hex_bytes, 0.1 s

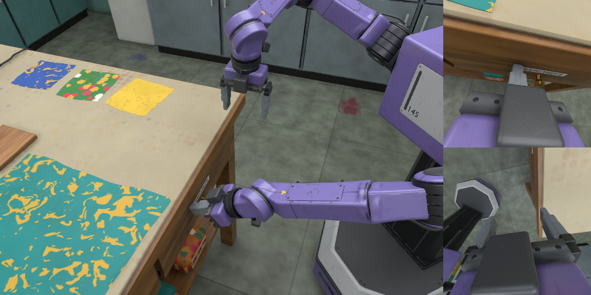R 38 557 699, 0 100 1, -93 0 38, 94. L -97 731 508, -75 58 31, 38 0 92, 0. Camera 1510, -3 71 71, 100 4 0

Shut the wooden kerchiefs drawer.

8008008008008008000008017FC802800800800FFF
